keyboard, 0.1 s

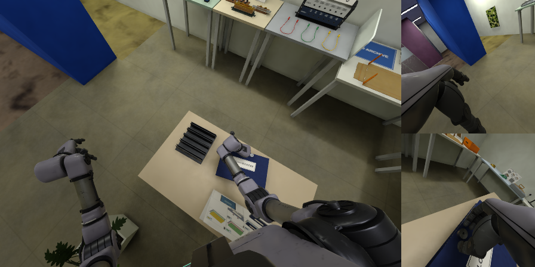R 279 922 228, 0 100 0, 99 0 -11, 34, tips 16 20 124, 22 69 126, 5 70 125, -12 41 59, -27 39 54. L -556 654 168, 0 99 15, 70 10 -71, 96, tips 15 12 123, 26 -105 124, 5 -106 125, -16 -106 122, -40 -102 103. Base. Camera 1766, 0 93 36, 100 0 0

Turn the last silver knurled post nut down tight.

R> q11 z5 thumb -1 2 0 ring 0 0 1
